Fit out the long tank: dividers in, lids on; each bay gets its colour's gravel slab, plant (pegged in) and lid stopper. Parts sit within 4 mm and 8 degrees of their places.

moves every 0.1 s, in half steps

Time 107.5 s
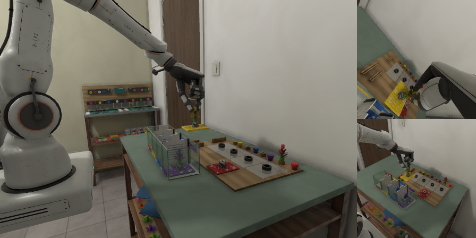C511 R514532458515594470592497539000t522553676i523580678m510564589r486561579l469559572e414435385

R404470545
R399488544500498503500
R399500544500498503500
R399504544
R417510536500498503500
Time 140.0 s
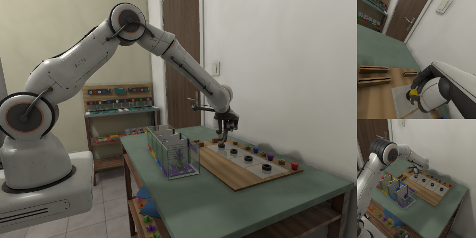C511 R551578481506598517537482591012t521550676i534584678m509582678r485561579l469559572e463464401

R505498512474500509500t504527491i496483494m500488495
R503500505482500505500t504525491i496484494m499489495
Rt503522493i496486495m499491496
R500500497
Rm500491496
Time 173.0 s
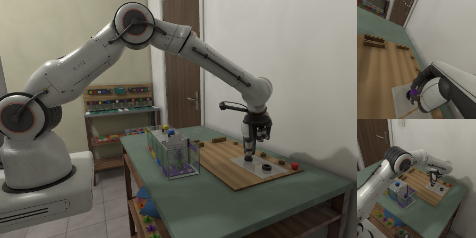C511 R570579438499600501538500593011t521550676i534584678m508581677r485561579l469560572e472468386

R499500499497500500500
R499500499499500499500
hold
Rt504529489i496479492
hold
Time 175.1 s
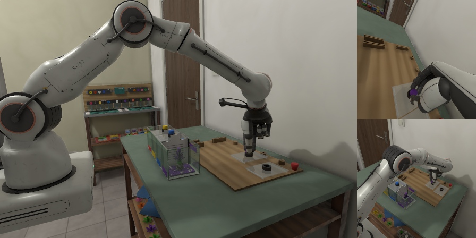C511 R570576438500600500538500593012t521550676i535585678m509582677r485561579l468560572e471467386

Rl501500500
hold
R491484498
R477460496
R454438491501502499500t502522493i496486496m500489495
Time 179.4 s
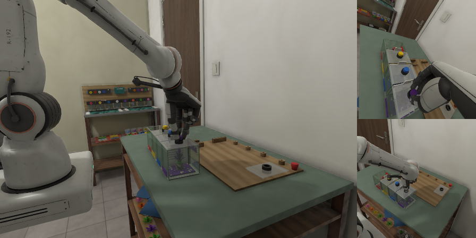C511 R498555426498600501544500590012t521549676i534584678m508581677r486561579l469560572e407433373

Rt502526491i497486495m500488494
Rt503529489i496484494m500487493
Rt503530489m500486493
hold
Rt502523492i497487495m500489495
Rt501508498i499496499m500496499
Rt500499500i500501500m500501500
Rt500499500i500501500m500502500
Rt500498500i500502500m500503500
Rt500498500i500502500
R499500499t500497500i500503500m500505501
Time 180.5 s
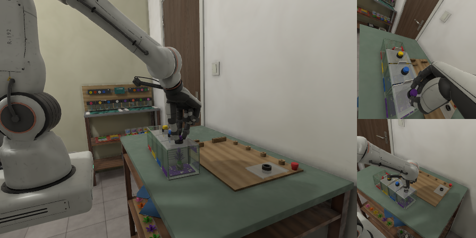C511 R498556426498600501544500590018t520546676i534587678m508582676r486561579l469560572e407433373

Rt500497500i500503500m500506501
Rt500499500m500506501
Rm500505501
Ri500499500
R501498499
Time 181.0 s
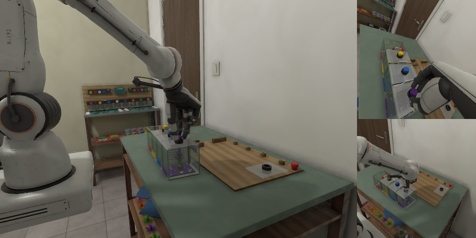C511 R498556426498600501544500590024t520544676i535590678m508589677r486561579l469560572e407433373

R510476498i500500499r501499501l500499501
R524452497500502500500m500499500
R555464495500506500500i500501500r501499502l500499502
R586498493500510500500t501499500m501500500r500496504l501496504
R606520492500512500500i499500500r499498508l501499506
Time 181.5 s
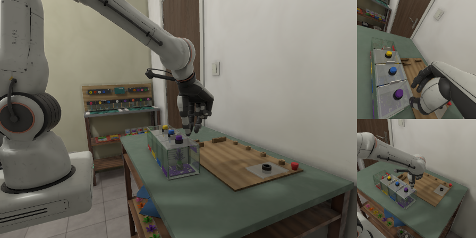C511 R513550425498600501548500588024t521544676i535590678m508589677r487558582l469556575e413434374

R606524492500512500500i499500500m501501501r499499506l501499504
R603524492500512497500m500501501r499499504l501499508
R604524491500512497500r500500503
R601522491500512497500r500500503
R602522494501512496500r500500503
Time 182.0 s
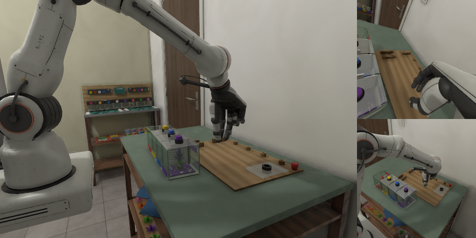C511 R541557423497600501557501582026t521543676i534590678m509590678r486557590l469555584e437441377

R604522494500512494500r500500503l501500501
R603524492498512496500r500500503
R604522491500514494500r500500503
R603522492501514496500
R603522492501512496500
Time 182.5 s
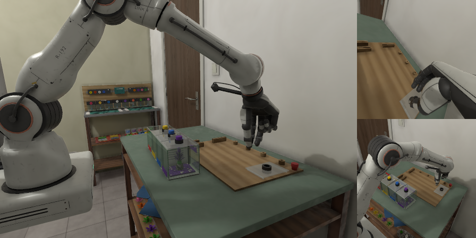C511 R569564421497600500566502575026t521543676i534590678m509590678r486557594l470555585e458453379

R606524492501512496500
R602522494500512494500
R604522494500512494500
R602522494501512496500
R595522493501512496500
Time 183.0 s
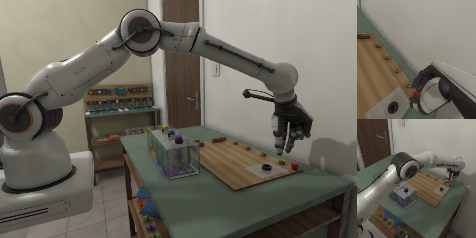C511 R597570420497600500574502568026t521543676i534590678m509590678r486557594l470555585e477474381

R576524495500510494500
R551526497
R525518498
R508506499500502497500
hold
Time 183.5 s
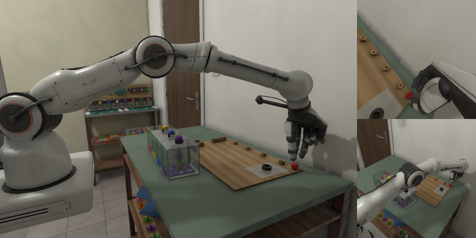C511 R606575419499600500576501565026t521543676i534590678m509590678r486557594l470555585e485489381

hold
R499518499
R499536499
R499542499
R499532499501500499500
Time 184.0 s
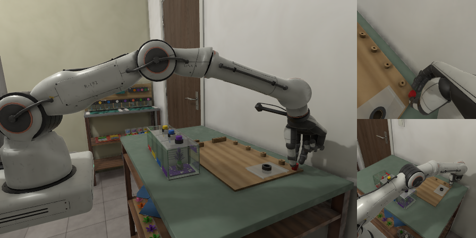C511 R607582419499600500576501565026t521543676i534590678m509590678r486557594l470555585e485491381

R497516500
hold
hold
hold
Rt500504500i500495500m500495500
hold
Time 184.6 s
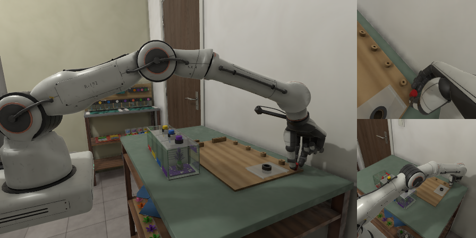C511 R606583419500600500576500565022t521545676i534588678m509588678r486557594l470555585e486492381

Ri500495500m500495500
Rt500503500i500495500m500495500
Rt500499500i500499500m500495500
Rt500501500i500499500m500499500
Rt501513496i499494498m500495497r500500498l500501498
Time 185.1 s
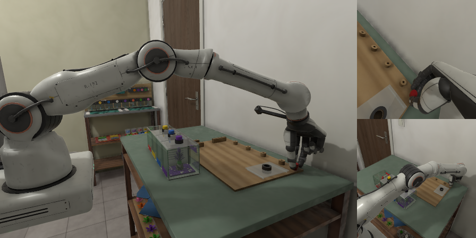C511 R606583419500600500576500565018t521545677i534585678m509583679r486557594l470555585e486492381

Rt502525492i498488496m500491495r500500496l501500496
Ri498489496m500490495r500500496l501501496
Rt502523493i498488496m499489495r500500496l501501496
Rr500500496l501501496
Rt502523492i497487496r500500496
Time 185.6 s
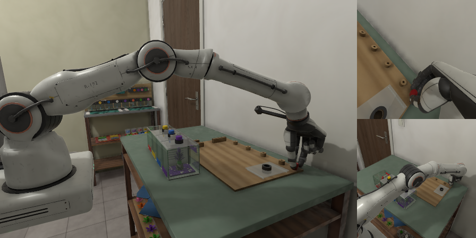C511 R606583419500600500576500565012t522549676i535584678m508582677r486557588l470557579e486492381

Rt502523492i497486495r500501496l500501497
Rt502524492m500489495r500501496l500501497
Rt502524491r499501496l500501497
Rt502525491i496485495r499501496l500501497
hold
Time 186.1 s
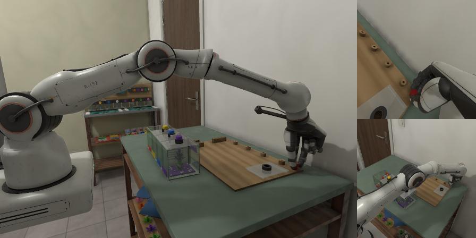C511 R606583419500600500576500565012t522549676i535584678m508582677r486558582l470558574e486492381

Rt503526490i496485494r500502498l500501498
R497496500t503527490i497484494m500488494l500501499
Ri497483494r500502499
hold
Rt503528489i496483493m500487494r499502499
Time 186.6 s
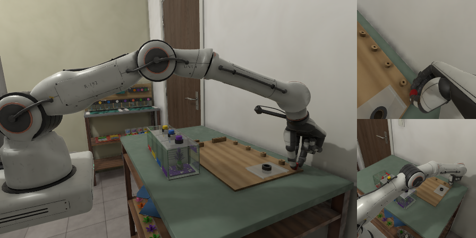C511 R606583419500600500576500565012t522549676i534584678m508582677r486560580l469559572e486492381

R496494499t503529489i496482493
R491472498501496499500t503530488
R484450497503490497500
R473450495507480495500
R458472493511470497500
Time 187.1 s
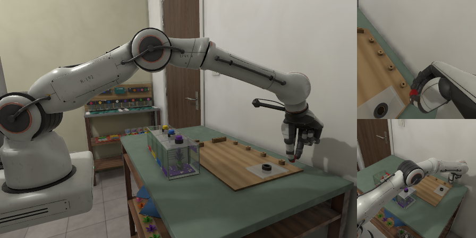C511 R603576419502600503571497571012t522550676i534584678m509582677r485561579l469559572e483485379

R453486490512466495500
R453486490514464494500
R451488492515464495500
R453492490514464496500
R454498491514466496500
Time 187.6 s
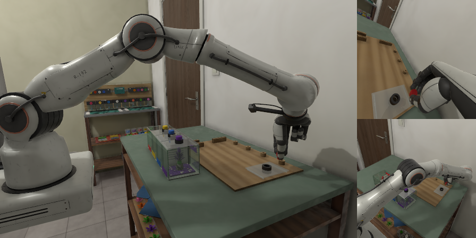C511 R590572417506598517541482590012t522550676i534584678m509582677r485561579l469559572e480479373

R453502490514466496500
R454504491513464498500
R454506491513466498500
R466514494510474498500
R477518496506484500500
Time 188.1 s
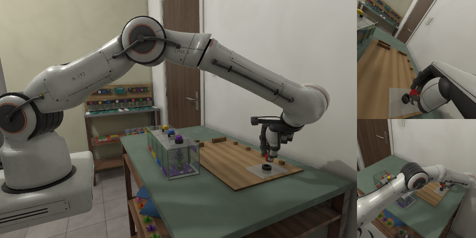C511 R580574416505596528514471595012t522550676i534584678m509582677r485561579l469559572e482482369

R489514498503492503500
hold
hold
hold
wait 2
R497504500
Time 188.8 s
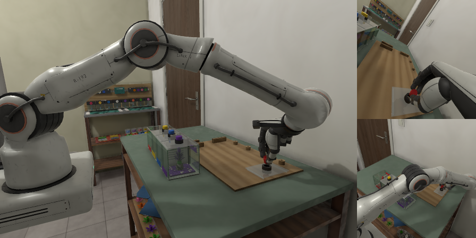C511 R579575416503596529512471595012t522550676i534584678m509582677r485561579l469559572e483484368

R500508500
R500510500
R499506499
R497502497
R497500495
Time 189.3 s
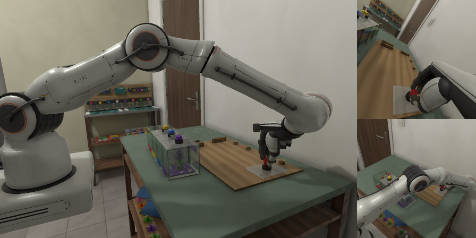C511 R579578415503596529512471595012t522550676i534584678m509582677r485561579l469559572e483485368

R498498493
R497498495497500500500
R499498504485500502500
R499498513470500503500
R500498518463498502500
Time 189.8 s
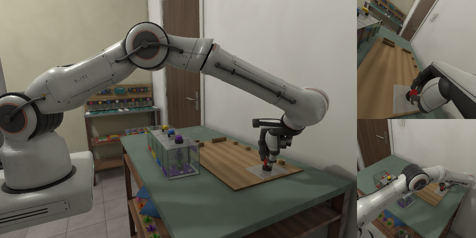C511 R579578415501598519513481597012t522550676i534584678m509582677r485561579l469559572e483484371

R498498520465498503500
R499500513476500503500
R500500506489500501500
hold
hold
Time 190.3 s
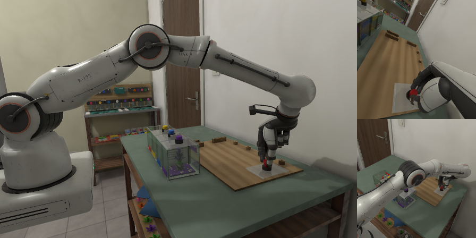C511 R580579417499600500512500599012t522550676i534584678m509582677r485561579l469559572e483484376

R497500500
hold
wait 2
R499508499
R499518499
R497524500
